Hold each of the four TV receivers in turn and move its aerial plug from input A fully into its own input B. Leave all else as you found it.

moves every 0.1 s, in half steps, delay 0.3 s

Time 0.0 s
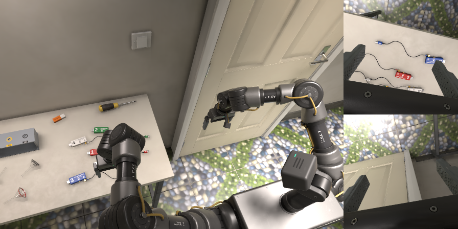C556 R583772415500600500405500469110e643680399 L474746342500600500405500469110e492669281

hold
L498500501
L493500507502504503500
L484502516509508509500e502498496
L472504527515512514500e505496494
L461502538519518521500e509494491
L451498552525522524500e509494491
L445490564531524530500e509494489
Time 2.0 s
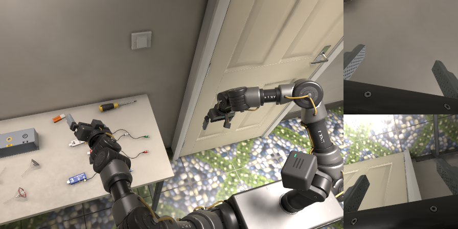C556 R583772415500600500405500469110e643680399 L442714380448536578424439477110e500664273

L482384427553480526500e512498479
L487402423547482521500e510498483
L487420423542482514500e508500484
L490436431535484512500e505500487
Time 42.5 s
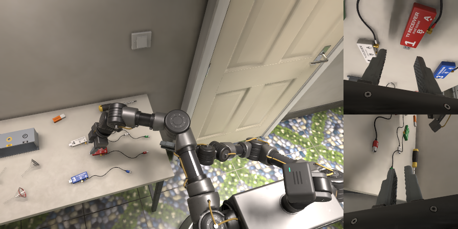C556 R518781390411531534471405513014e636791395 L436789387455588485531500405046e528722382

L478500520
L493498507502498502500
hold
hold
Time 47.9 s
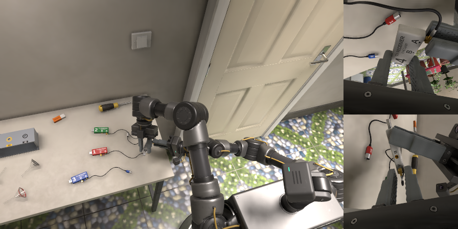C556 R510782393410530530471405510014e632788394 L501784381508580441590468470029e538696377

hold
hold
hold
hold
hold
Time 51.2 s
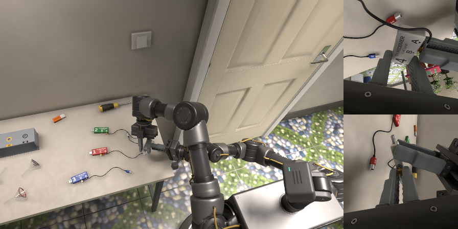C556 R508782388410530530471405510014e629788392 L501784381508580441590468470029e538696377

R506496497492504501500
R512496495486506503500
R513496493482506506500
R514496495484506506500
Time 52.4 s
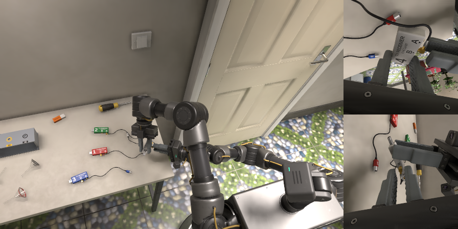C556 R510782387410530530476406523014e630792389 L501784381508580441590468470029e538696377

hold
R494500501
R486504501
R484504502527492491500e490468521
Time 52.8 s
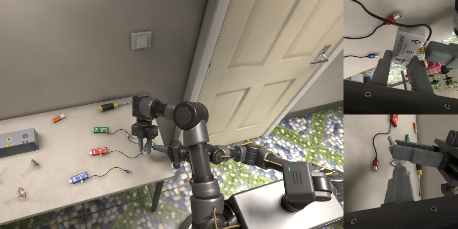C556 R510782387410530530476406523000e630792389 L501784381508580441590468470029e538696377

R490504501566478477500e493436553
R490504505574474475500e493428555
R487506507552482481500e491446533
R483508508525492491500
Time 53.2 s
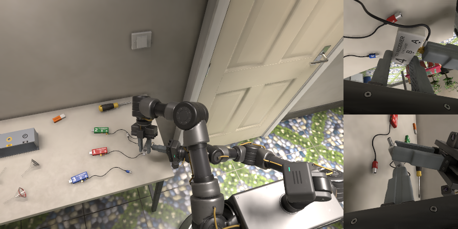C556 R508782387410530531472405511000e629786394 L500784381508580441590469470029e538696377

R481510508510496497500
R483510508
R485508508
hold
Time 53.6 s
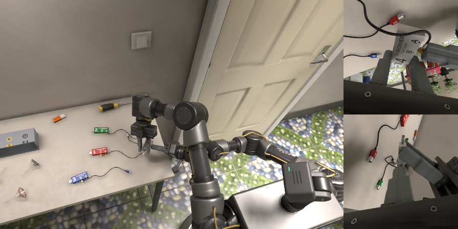C556 R508782387410530531462410478000e628779398 L500784381507581441591471471029e538696377

hold
R490504503
R506500497
R523494490498502500514 L506498499
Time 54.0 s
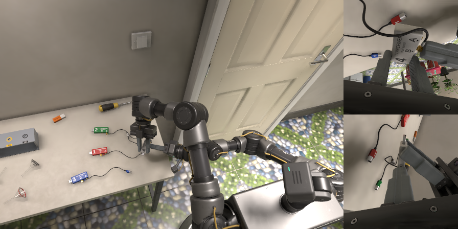C556 R507782388410530530462410477000e628779398 L499784381507581441591471471030e538696377

R531490491490512503500 L462496506502510498500
R538488494479520508500 L413496511504516504500
R534492501473526513500e510516497 L385498516507522507500
R533496507471528513500e508508501 L381500516507524507500
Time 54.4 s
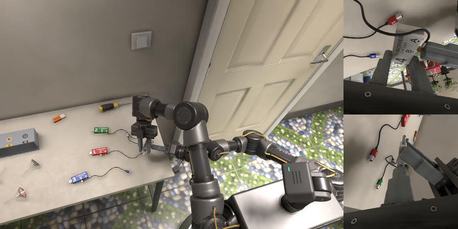C556 R509782387410531530462410478000e629780399 L500784381508580441590469470029e538696377

R533496511471528513500 L381498518507524507500
R534498515471528513500 L381498516507524509500
R532502517473528513500 L379500516507524509500
R530504521473528513500 L379502518507526509500
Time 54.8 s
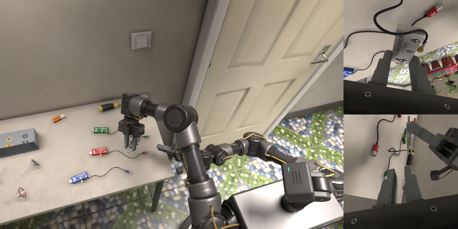C556 R516780387413530539467406499014e632783398 L481783384498582443586473457029e529701376

R530504523473528511500 L379504518509528509500
R528504523473526511500 L381508518509530511500
R522502520479522510500 L381512520509530511500
R516504515485516508500 L383518520509532511500
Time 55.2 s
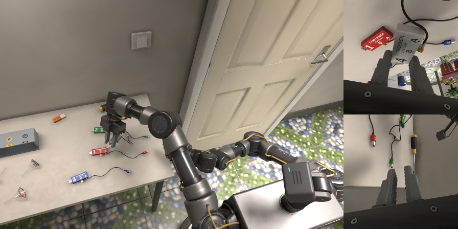C556 R523781391420532551479406526014e633783399 L454783388483585449578480441029e512711372

R507502507 L389528519511536511500
L403538518511538513500
R502498500500502500500 L427550517509534513500
L451558515509530511500
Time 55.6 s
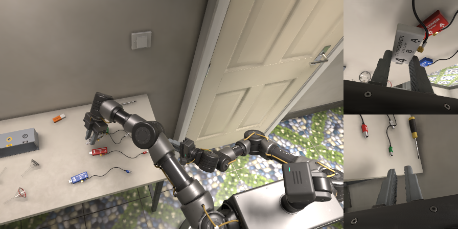C556 R527781394425535556489409541014e633781400 L431786392468586460565489425029e498722365

L473546511507520507500
L490526505
L498508502
L502502500500500500517
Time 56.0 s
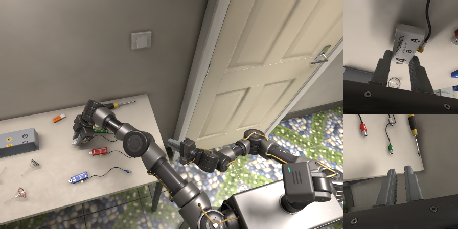C556 R527781394426535557490410542014e632781400 L418795394455585472549497413029e495730363

R500500500
L500502500
hold
hold
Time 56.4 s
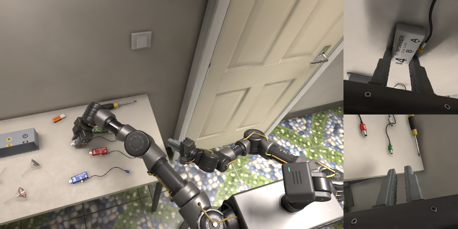C556 R527781394426535557490410541014e632781400 L417798395453585475545499411029e495732364

hold
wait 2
L500478500
L504458502500502500500
L521448514500516500500
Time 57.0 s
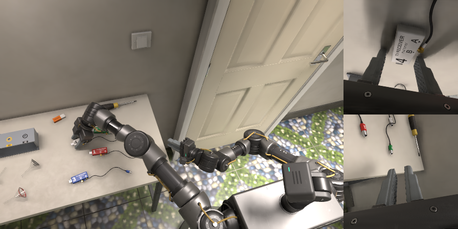C556 R527781394426535557490410542014e632781400 L417799395453585475545499411046e495732364

L545456530500530500500
L571466549500536502500
L591480561500532502500
L599494564500530502500
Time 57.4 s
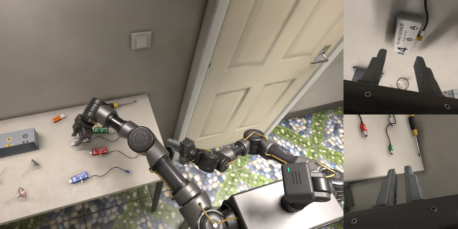C556 R527781394426535557490410541014e632781400 L419792396451585479539499408046e498728366

L595500561500526502500
L579504548500520502500
L556502535500512500500
L530502517498506500500
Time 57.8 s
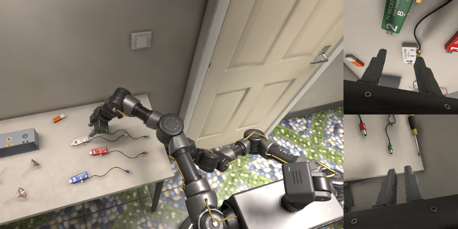C556 R527781394426535557490410541014e632781400 L436788408447584491517500401046e523729381

hold
R500500500
hold
hold
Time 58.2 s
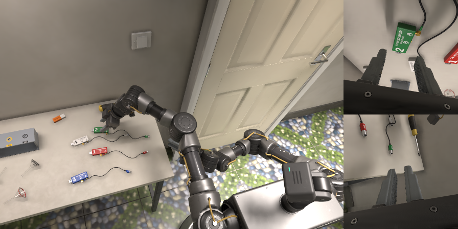C556 R527781394426535557490410541014e632781400 L447788414445584495509500400046e536732385

L484514500502498500495
L470530499
L462540498500496498500
L466540497
L474530497500498500500
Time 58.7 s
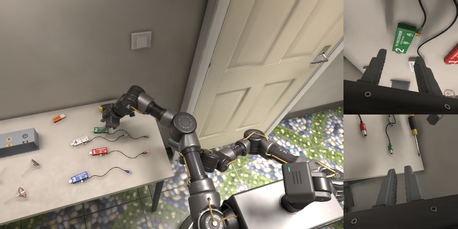C556 R528781394426535557490410541014e632781400 L446789414445584495509500400046e535732385

L484524498
L494512499
hold
L500500500
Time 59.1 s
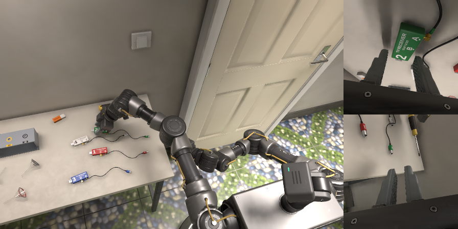C556 R527781394426535557490410542014e632781400 L438798414446584494512500401041e525736382

L500500500500500500460
hold
hold
hold
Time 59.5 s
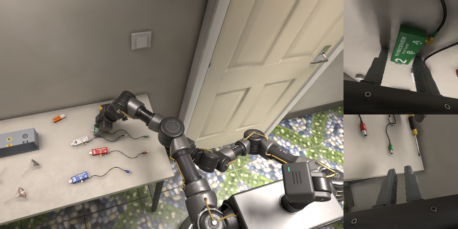C556 R527781394426535557490410542014e632781400 L438799414446584494511500401041e525736382

hold
hold
R496502504498500502500 L504480500498496502500
R493504509498500504500 L512462497494492505500
R491506513497502506500 L527450491489482507500
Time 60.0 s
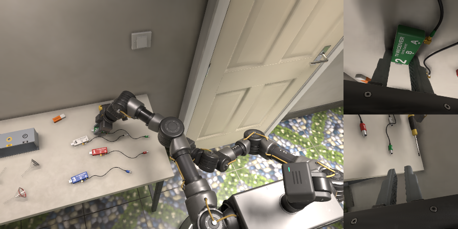C556 R528781394426535557490410541014e632781400 L438799414446584494512500401029e525736382

R493506513497502506500e499512492 L543454486483474508500
R491506511497502506500e499514490 L559460484479468510500
R491506511497502506500 L573466483479466510500
R491504511497502506500 L589472481479466512500e537476510
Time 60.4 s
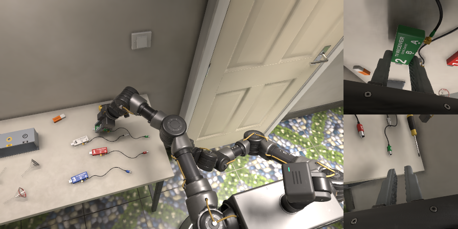C556 R526782396425533557493410543014e633782400 L441792412444582485520496402029e527733382

R493506513497502506500 L600478480477468512500e545478512
R493504511499502506500 L612484479477468510500e549476511
R491506513499502506500e499514488 L618488476479468510500
R489506511497502506500e498520482 L620492476479468510500
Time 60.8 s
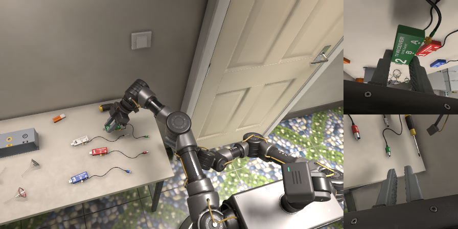C556 R524783399425532557497411545014e633784398 L456785409444574461542485411029e532728384

R491506511497502506500e498522482 L620496476481470510500
R491506511497502506500 L622498478481470508500
R493504511497502506500 L619498480483472508500
R495504509499502506500 L599498484485476508500
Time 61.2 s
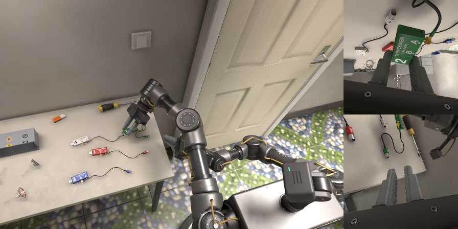C556 R522785401424530558502412547014e632787396 L479783404450562440561477425029e542724386

R495502507498502504500 L571500487488484505500
L537500492
L512500497498496500500
hold
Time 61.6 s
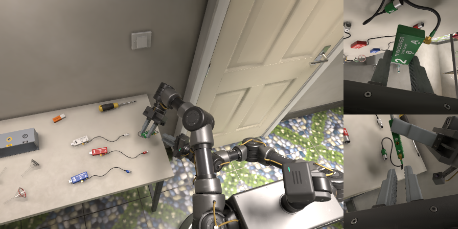C556 R521786403424527559506413549014e632789394 L502783401458552425575473440029e551719386

hold
hold
R489504509500500502500
R478506516
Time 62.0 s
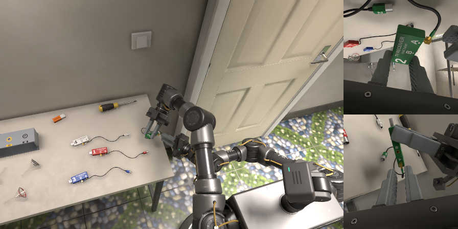C556 R520786403424527559506413549014e632790393 L503783400460551424576473441029e551718386

R476508517498498502500
R481506512
R491502507 L502500500
R498498502
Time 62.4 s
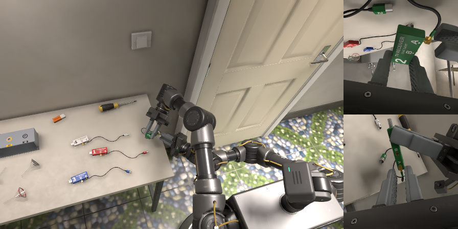C556 R517787406423527558507413549014e631791391 L503783400460551424576473441029e551718386

hold
R502500500500500500486
R500500500
hold
hold
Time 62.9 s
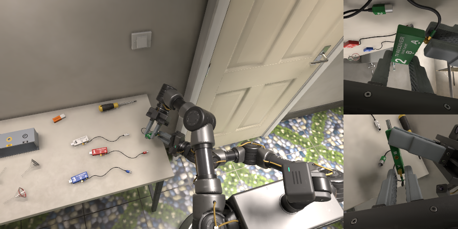C556 R516787407423527558507414550014e631791390 L503783400460551424576473441029e551718386

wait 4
R504498496
R509496493
R513494489
R515492486
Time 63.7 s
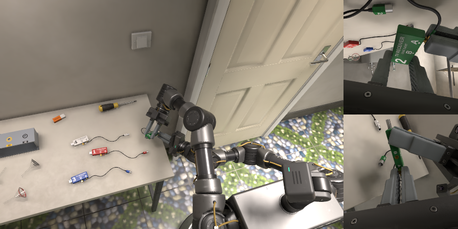C556 R516787407423527558507414550005e631791390 L503783400460551424576473441029e551718386

R509494491
R501494492
R489492487e484484500
R478488482e475482494
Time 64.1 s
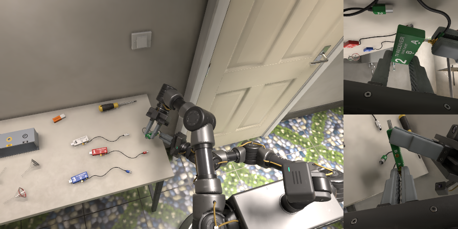C556 R518786405423527558507414550005e631791391 L503783400460551424576473441029e551718386

R477490486e477486490
R483496494e485498487
R492498501
R498500500
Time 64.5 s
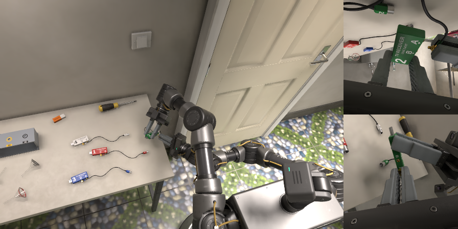C556 R516785403423527558507413550005e629789391 L503783400460551424576473441029e551718386

hold
hold
R498502502
R494504505
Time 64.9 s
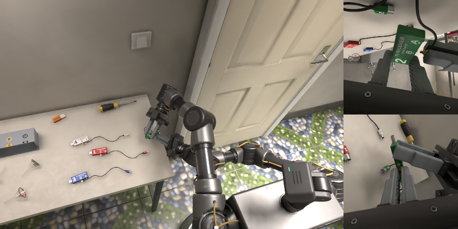C556 R514784402423527558507414550005e627789389 L503783400460551424576473441029e551718386

R493504507
R491504507
hold
hold
R498500502
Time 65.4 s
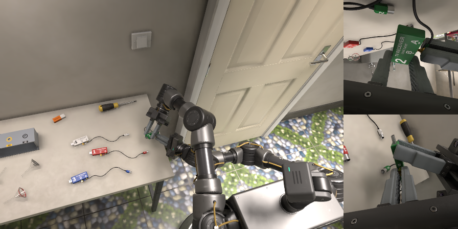C556 R513785403423527558507414550005e627789388 L503783400460551424576473441029e551718386

hold
hold
R498500502502500500510
R498500502502500500509
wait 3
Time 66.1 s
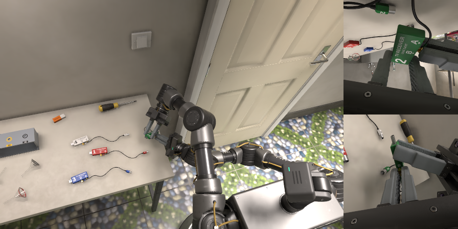C556 R512785403423526558507413550005e626789388 L503783400459551424576473441029e551718386

hold
hold
hold
R506498495492504505500
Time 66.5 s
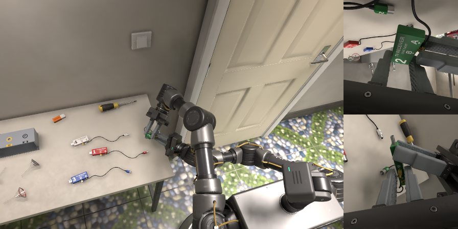C556 R512785404423526558507413549014e626789388 L503783400460551424576473441029e551718386

R511496491487506509500
R511494487485506512500
R509494489487506511500
R505498493491504507500
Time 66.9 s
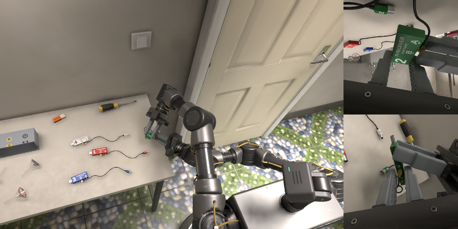C556 R513785403423527558510415552014e626790388 L503783400460551424576473441029e551718386

hold
hold
hold
R500498500500500500486
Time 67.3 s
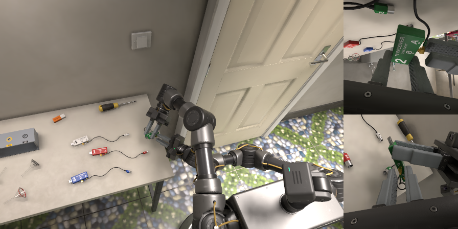C556 R514784401423526559517420558014e626791386 L503783400460551424576473441029e551718386

hold
hold
hold
R496500502e499494506
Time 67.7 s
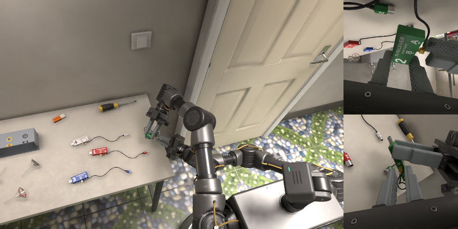C556 R514784402424527559517420558001e626791386 L503783400460551424576473441029e551718386

R486502505e494490505
R485504508519492486500e496476519
R490502503552482461500e500454540
R493502507563478451500e500450544
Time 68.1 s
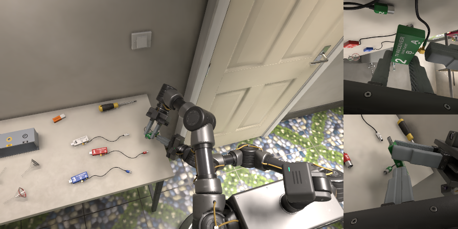C556 R514784402424527559517420558000e626790387 L503783400460551424576473441029e551718386

R491504511549484463500
R487506513524490481500
R483508516
R483508516
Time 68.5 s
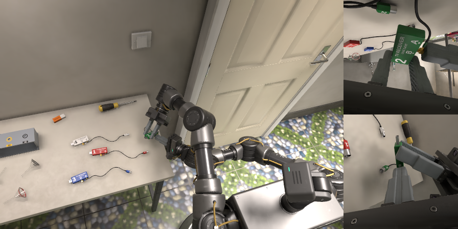C556 R512784402424527559491405531000e626782394 L503783401459551424577474441029e551719386

hold
hold
R489504511
hold
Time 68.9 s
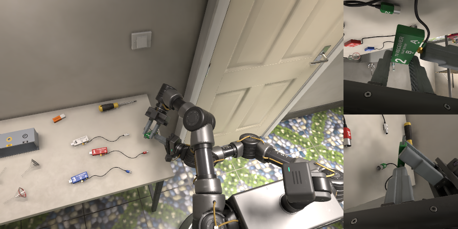C556 R511785403423526558486404525000e626782394 L502783401459551425577476441030e551719386

R491504509
R504498498
R520490484502500498540 L504498496497502494500
R543474468502500500540 L462496504505510491500
R558460454500500500540e514462537 L413498515513520491500
R550460461500500500528 L387502519517526490500
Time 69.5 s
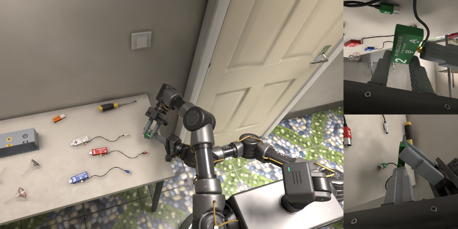C556 R512785403423526558486404525000e626782395 L502783401459551425577475441029e551719386

R534464475 L381504520517528490500e466522499
R517480488 L384504522519530490500e466522497
L384502524521532492500
L388506523521532490500
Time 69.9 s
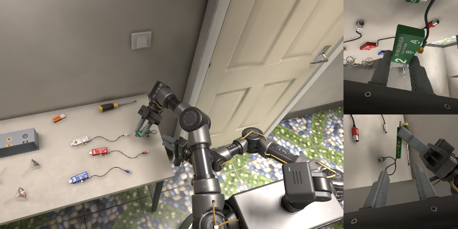C556 R521778396423526558486404524046e629775401 L489783403454559433568474431029e546721386

L392512523521532490500
L398516524521534490500
L410522523521534490500
R502498500 L426524522521532490500
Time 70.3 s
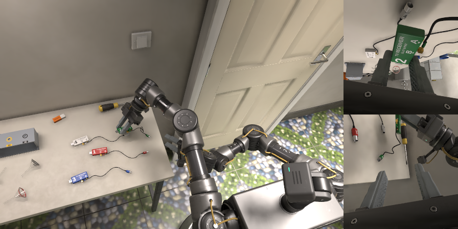C556 R524776394423526558486404524046e629773402 L463784408447571454548481414029e535726384

L438532518523532490500
L453544517521532490500
L467552511517528490500
L483542508512516495500
